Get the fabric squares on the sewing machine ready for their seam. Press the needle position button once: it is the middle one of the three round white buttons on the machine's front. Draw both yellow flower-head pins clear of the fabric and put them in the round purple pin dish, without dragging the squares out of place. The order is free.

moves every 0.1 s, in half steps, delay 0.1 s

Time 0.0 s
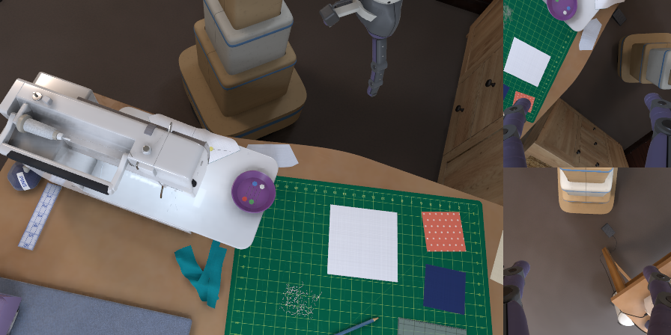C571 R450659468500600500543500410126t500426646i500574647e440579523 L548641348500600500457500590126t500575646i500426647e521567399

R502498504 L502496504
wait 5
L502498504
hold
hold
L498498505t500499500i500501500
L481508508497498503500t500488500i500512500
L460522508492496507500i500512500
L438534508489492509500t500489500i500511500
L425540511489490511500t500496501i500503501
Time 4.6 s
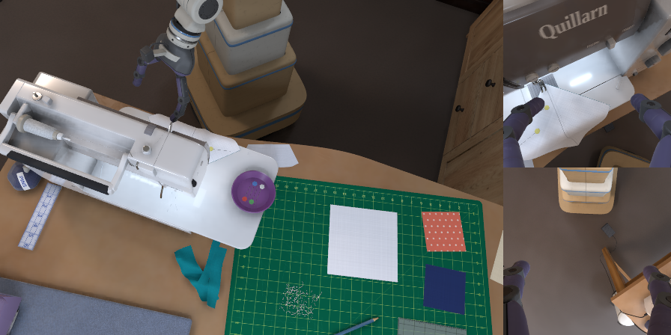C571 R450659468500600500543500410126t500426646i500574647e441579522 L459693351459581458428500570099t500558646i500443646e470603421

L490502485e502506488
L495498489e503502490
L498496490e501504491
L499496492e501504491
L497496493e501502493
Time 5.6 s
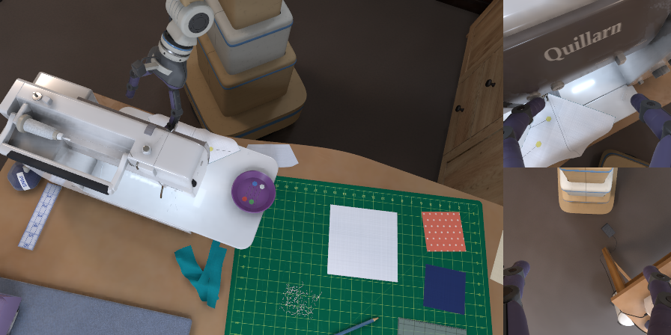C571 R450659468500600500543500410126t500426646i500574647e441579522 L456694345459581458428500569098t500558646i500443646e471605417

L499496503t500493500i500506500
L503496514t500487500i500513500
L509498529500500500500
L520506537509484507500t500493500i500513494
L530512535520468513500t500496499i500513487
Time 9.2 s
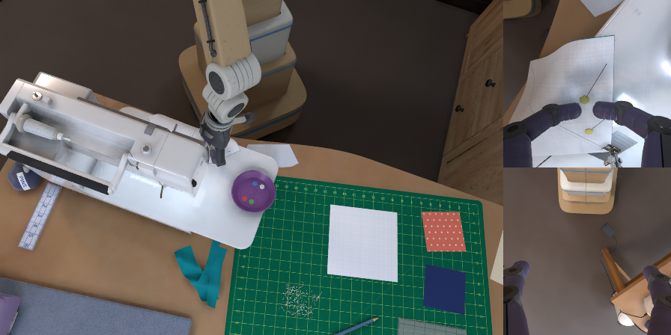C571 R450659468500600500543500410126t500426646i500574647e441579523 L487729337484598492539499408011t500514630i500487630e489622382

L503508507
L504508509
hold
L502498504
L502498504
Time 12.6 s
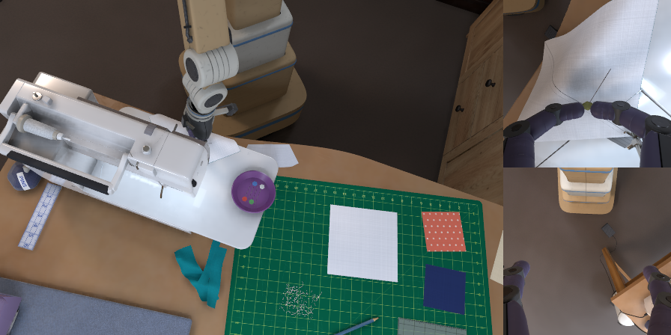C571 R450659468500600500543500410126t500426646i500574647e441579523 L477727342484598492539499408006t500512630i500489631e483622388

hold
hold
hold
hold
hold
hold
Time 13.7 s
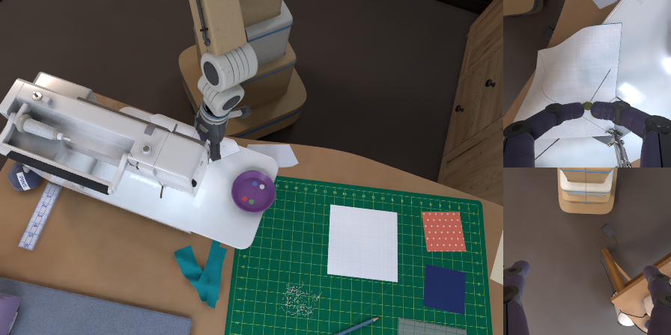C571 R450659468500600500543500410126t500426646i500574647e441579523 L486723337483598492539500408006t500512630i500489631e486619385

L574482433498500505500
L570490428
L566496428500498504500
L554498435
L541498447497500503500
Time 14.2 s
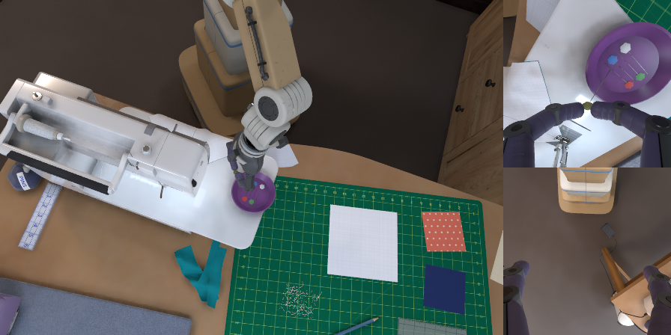C571 R450659468500600500543500410126t500426646i500574647e441579523 L504720318479598492540501408006t500512630i500489631e506622371

L531498459
L524498473497500503500
L514496488
hold
hold
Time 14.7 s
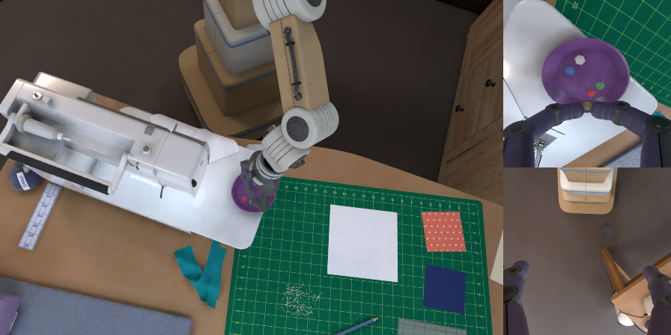C571 R450659468500600500543500410126t500426646i500574647e440579523 L510721309477597491539501408006t500512630i500489631e521628365

hold
hold
hold
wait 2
L500506506
L500518506
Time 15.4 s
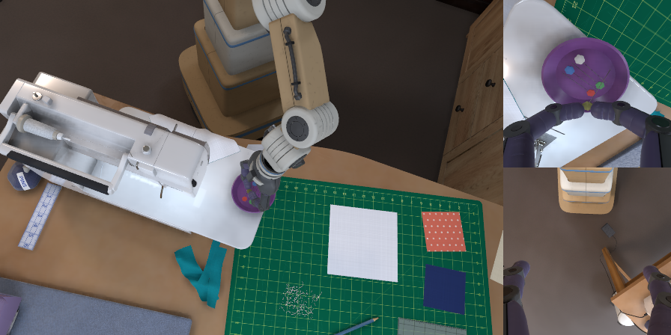C571 R450659468500600500543500410126t500426646i500574647e441579523 L510721309477597491539501408006t500512630i500489631e521628365

L500524506497498499500
L502524506
L500518506
L502514506
Le508524499
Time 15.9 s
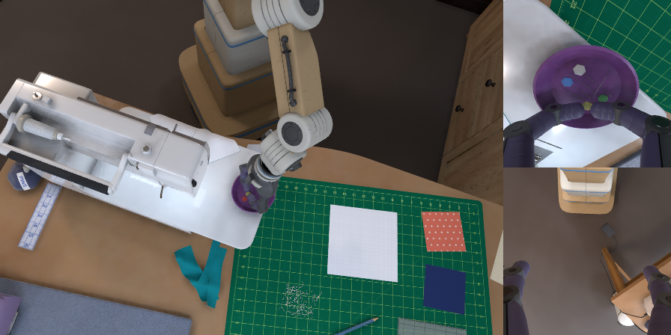C571 R450659468500600500543500410126t500426646i500574647e441579523 L510728309478597490540500408006t500512630i500489631e521633365

L502498506
hold
hold
hold
Li500501500
Lt500501500i500499500
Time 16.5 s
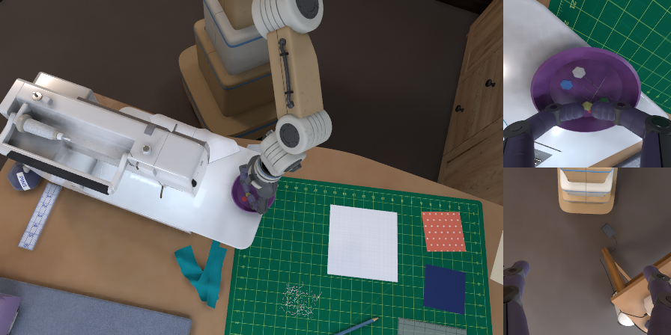C571 R450659468500600500543500410126t500426646i500574647e440579523 L510729309478597490540499408006t500512630i500489631e522635365

Lt500504500i500496500
hold
Lt500502500
hold
hold
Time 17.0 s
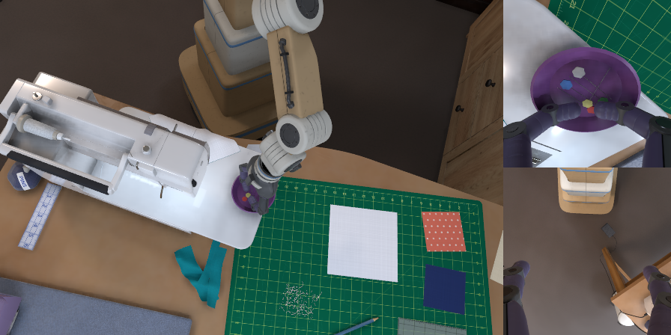C571 R450659468500600500543500410126t500426646i500574647e440579523 L510729309478597490540499408013t500515630i500486631e522635365

L500492506
L500480506
L497468510
L485468526501498502500e463480509
L468472543501494502500
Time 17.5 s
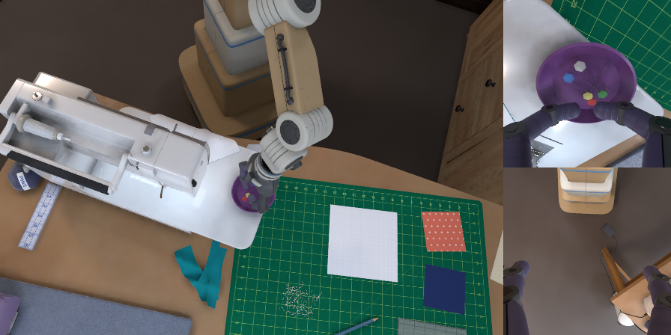C571 R450659468500600500543500410126t500426646i500574647e440579523 L510725310478597490540499408013t500515630i500486631e520632365

L452482558499492503500
L444492568497490503500
L438498571497488503500
L429502570500488504500
L426506556500488504500
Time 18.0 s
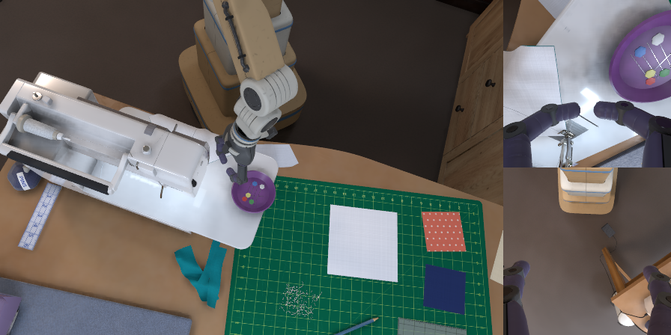C571 R450659468500600500543500410126t500426646i500574647e441579523 L495723325476596485549499413013t500515630i500486631e497625375

L425510539500490504500
L431514526498492505500
L442514517497492503500
L461514505
L480512498501498502500
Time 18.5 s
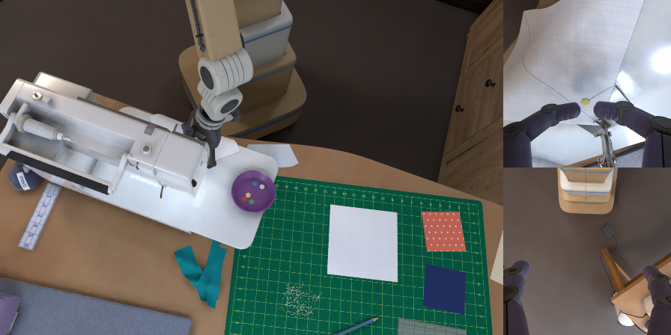C571 R450659468500600500543500410126t500426646i500574647e441579523 L477727333473595482556500417013t500515630i500485631e485624386

L495508498
L502500499
hold
hold
L500496504
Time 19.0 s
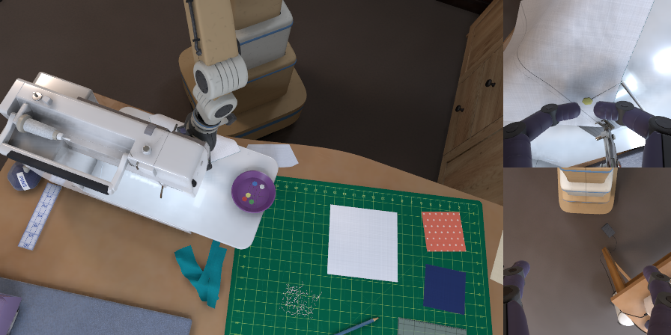C571 R450659468500600500543500410126t500426646i500574647e441579523 L475729332473595482556501417013t500515630i500485631e485626385

hold
hold
L503498501
hold
hold
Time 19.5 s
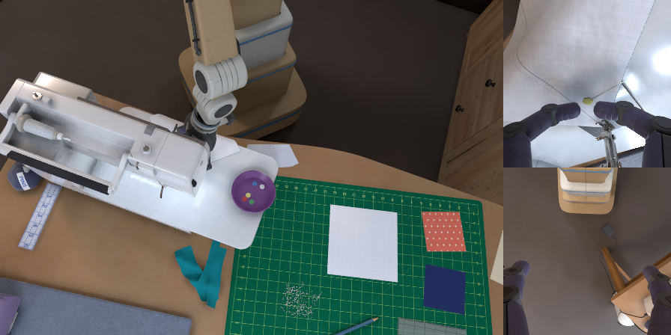C571 R450659468500600500543500410126t500426646i500574647e441579523 L475729332473595482556501417013t500515630i500485631e485627385

hold
L501498502
L501504502
L501506502
L502502504
hold
L502498504
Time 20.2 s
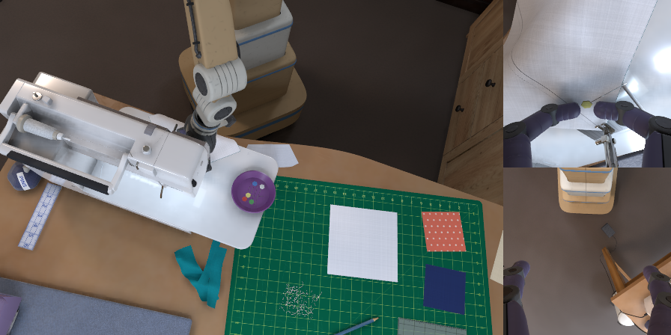C571 R450659468500600500543500410126t500426646i500574647e441579523 L475730331473595482556501417013t500515630i500485631e486628385

hold
L502498504
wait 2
Lt500494500i500505500
hold
Li500505500
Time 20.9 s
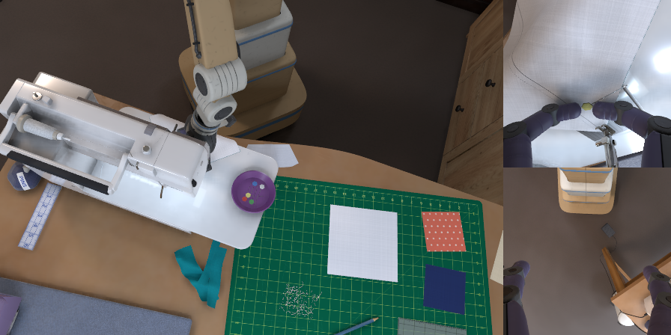C571 R450659468500600500543500410126t500426646i500574647e441579523 L475731332473595482556501417008t500512630i500487631e486628385

Lt500501500i500501500
Lt500499499i500504498
hold
Li500504498
hold
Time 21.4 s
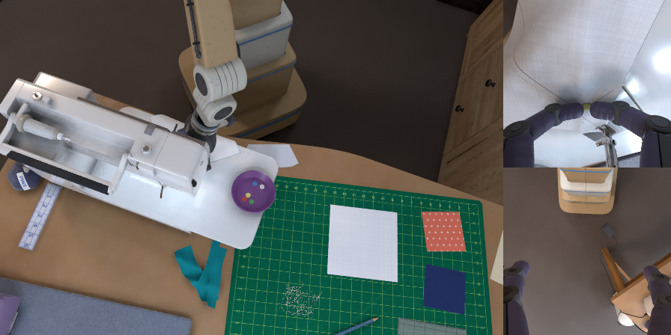C571 R450659468500600500543500410126t500426646i500574647e441579523 L475731332473595482556501417006t500511630i500489631e486628385

hold
L500492504
L497490503i500503498e494508507
L490492506t500499499
L482494509
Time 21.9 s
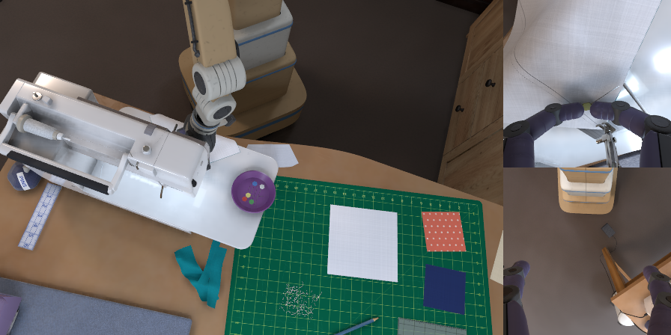C571 R450659468500600500543500410126t500426646i500574647e441579523 L475730332473595482556501417005t500511630i500489631e485628386

L475494512i500502499
L469496515
L467496515
L470494517e483512522
L484486524e477512529
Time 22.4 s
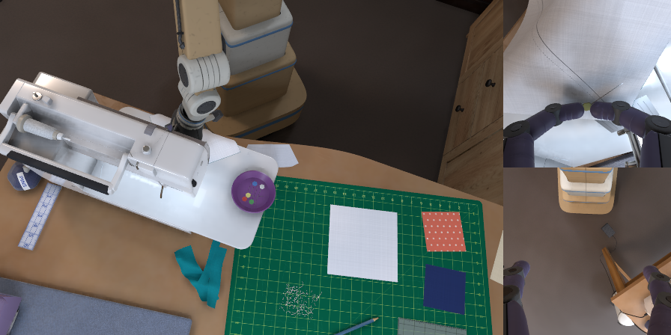C571 R450659468500600500543500410126t500426646i500574647e441579523 L467730335473595482556501417005t500511630i500489631e482628389

L499476529
L506482521
L504490509
hold
hold
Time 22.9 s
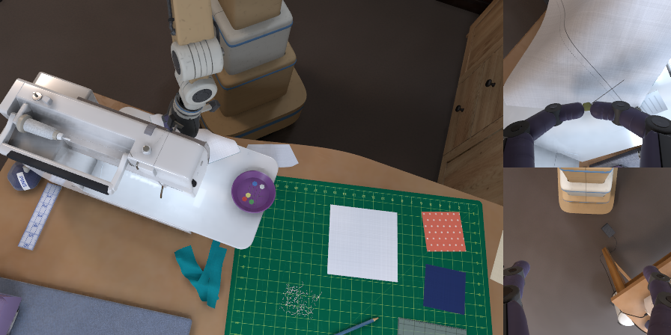C571 R450659468500600500543500410126t500426646i500574647e441579523 L466727339473595482556501417005t500511630i500489631e477628395

hold
hold
L522490500499498498500
L543484495499494498500
L559478491500492500500
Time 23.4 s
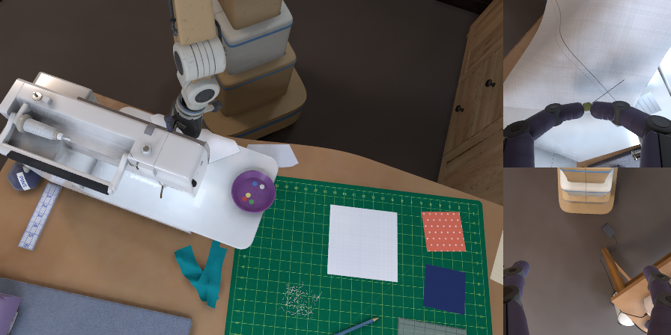C571 R450659468500600500543500410126t500426646i500574647e441579523 L469726338474595482557500418005t500511630i500489631e478627394

L570476487502490499500
L582476473501488497500
L588478462501488497500
L587484448502486499500
L582490436502486499500
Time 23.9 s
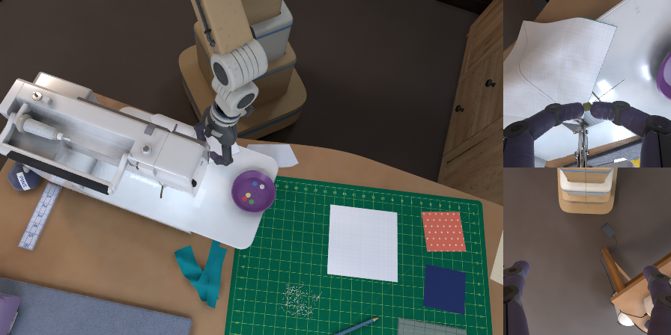C571 R450659468500600500543500410126t500426646i500574647e441579523 L489721330477595480565500424005t500511630i500489631e484625386

L572496432501486497500
L563496431499486498500
L549496441497490499500
L541496451498492501500
L529496465498492501500
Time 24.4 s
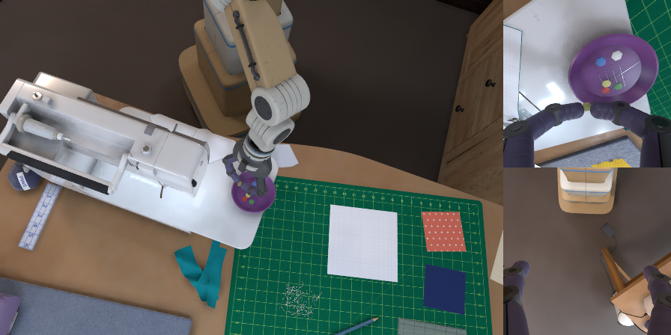C571 R450659468500600500543500410126t500426646i500574647e441579523 L506721312480596478573500432005t500511630i500489631e502627372

L522496474
L513496488
hold
hold
L500496504
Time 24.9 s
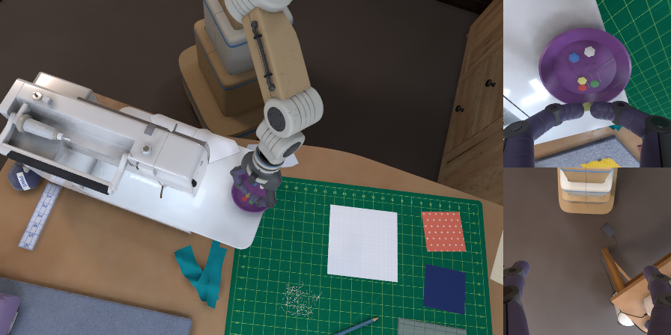C571 R450659468500600500543500410126t500426646i500574647e440579523 L510721306481596478575500434005t500511630i500489631e509629369

L500498504500498500500
L502508504
L502516504
L502522504
L502524504
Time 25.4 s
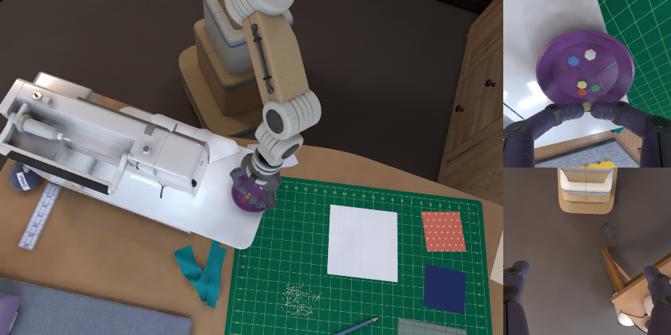C571 R450659468500600500543500410126t500426646i500574647e441579523 L510724306481596478576500435005t500511630i500489631e510630369

L502520504500500500500
L500514504
hold
hold
hold
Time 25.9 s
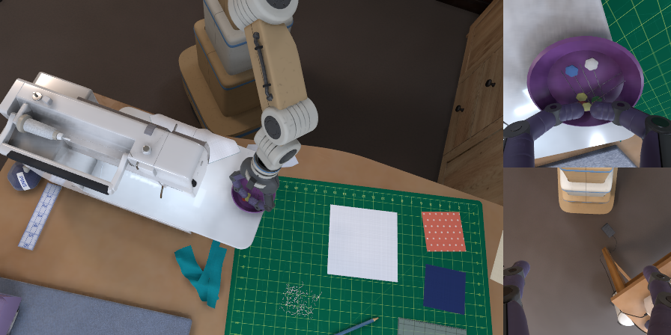C571 R450659468500600500543500410126t500426646i500574647e441579523 L510729306481596478576500435005t500511630i500489631e511634368

hold
Lt500499500
Lt500499500i500501500
Lt500501500i500499500
Lt500504500i500496500
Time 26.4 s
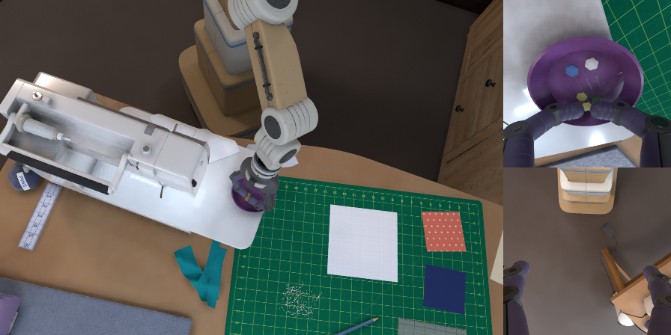C571 R450659468500600500543500410126t500426646i500574647e441579523 L510728306481596478576500435005t500511630i500489631e511634368

hold
hold
hold
hold
hold
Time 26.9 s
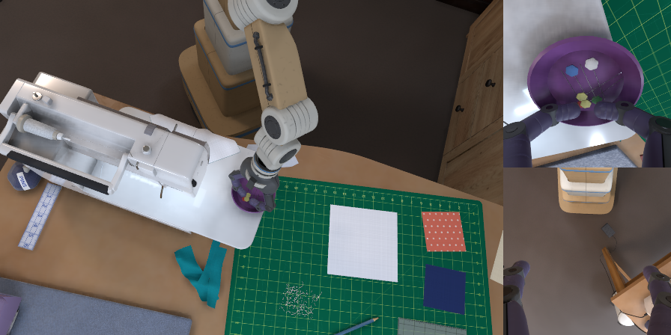C571 R450659468500600500543500410126t500426646i500574647e441579523 L510728306481596478576500435013t500515630i500485631e511634368

hold
L502492506
L502480506
L500466504
L500458504
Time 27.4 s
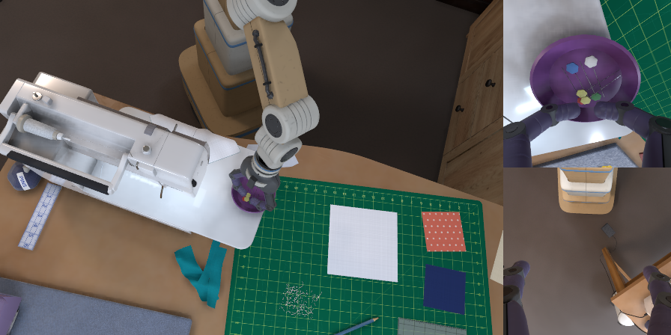C571 R450659468500600500543500410126t500426646i500574647e441579523 L510726306481596478576500435013t500515630i500485631e511633368

L502458504
L502474506
L502488504
L502496504
hold
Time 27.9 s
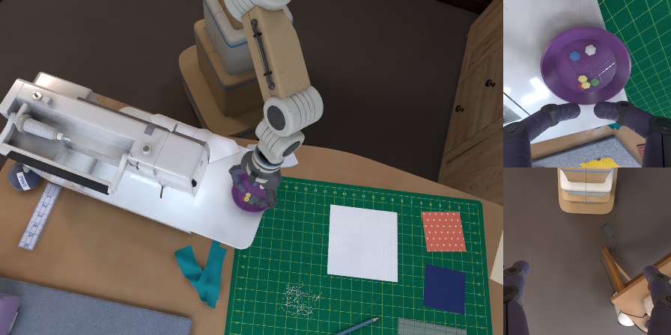C571 R450659468500600500543500410126t500426646i500574647e441579523 L510720306481596478576500435013t500515630i500485631e509628369

L503494507t500505500i500495500
L506486526t500516500i500484500
L508476546
L511466565
L513462570
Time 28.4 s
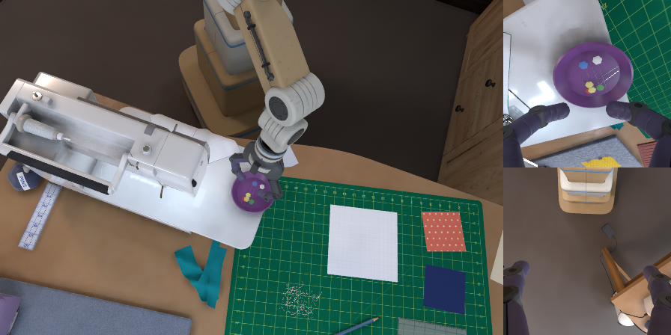C571 R450659468500600500543500410126t500426646i500574647e441579523 L511717313481596477576500435040t500529630i500472631e505625371

L514462568502500499500
L513468559
L511476547
L506482532
L503488518
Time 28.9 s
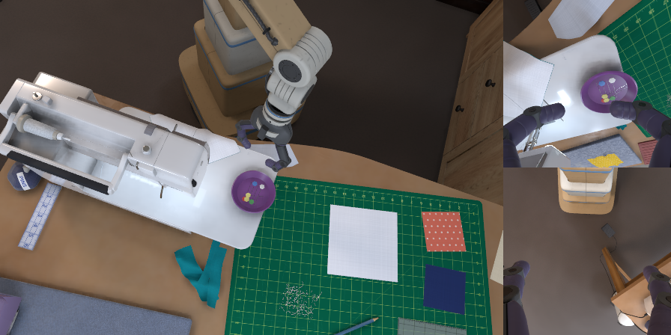C571 R450659468500600500543500410126t500426646i500574647e441579523 L514709327481596477576500435045t500531630i500469631e496618377

hold
hold
hold
hold
hold
